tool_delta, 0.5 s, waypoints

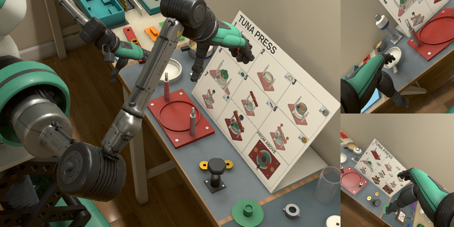R 91 658 743, 0 100 0, 80 0 60, 96, tips 15 -12 123, 21 106 124, 4 106 125, -13 107 122, -28 104 102. L -124 1006 1086, 1 100 0, -94 1 -34, 96, tips 15 23 116, 22 -117 117, 4 -117 118, -13 -118 115, -28 -114 95. Base. Camera 1041, -1 74 68, 100 1 0

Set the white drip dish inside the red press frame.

R500500500 L483401484501500550500t500501500i500499500m500500500r500500500l500498499
